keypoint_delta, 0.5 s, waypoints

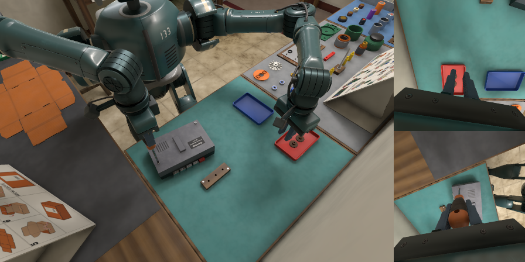R -151 464 304, -1 100 0, -51 0 86, 31. L 239 565 365, 0 100 0, -47 0 88, 18. Base. Camera 676, -4 83 56, 100 5 0

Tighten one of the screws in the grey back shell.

R497494502493499532510499464 L499500500501500499501500499 B500500500
